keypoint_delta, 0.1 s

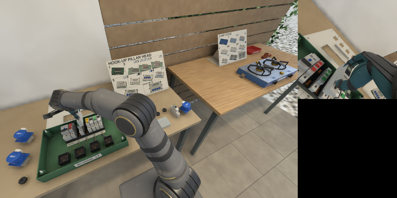R -369 505 406, 0 100 -1, -43 0 90, 39, tips 13 12 104, 17 64 105, 4 64 106. Base. Camera 662, 0 70 71, 100 0 0

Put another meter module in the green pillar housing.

R500511501495500513506500486t501523495i500485497m500491498 B500500500
